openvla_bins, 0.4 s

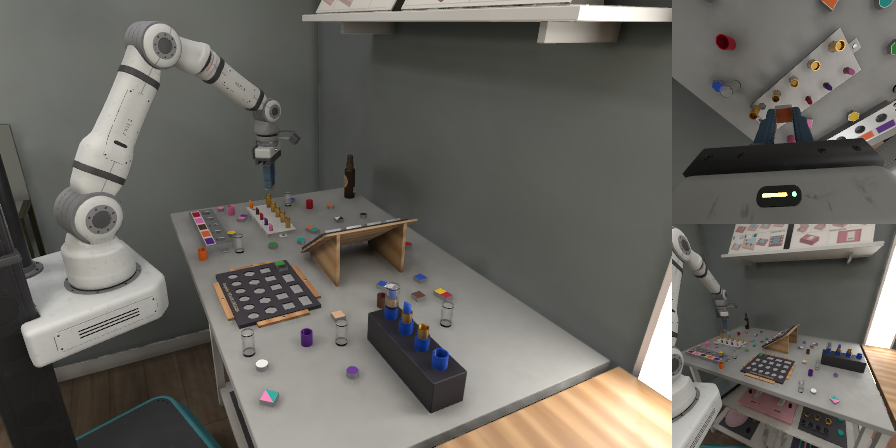R -205 -127 1419, -1 91 40, -17 40 -90, 23. Base. Camera 567, 1 -92 -40

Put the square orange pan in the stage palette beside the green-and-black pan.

135 157 58 130 98 115 45 128 128 128
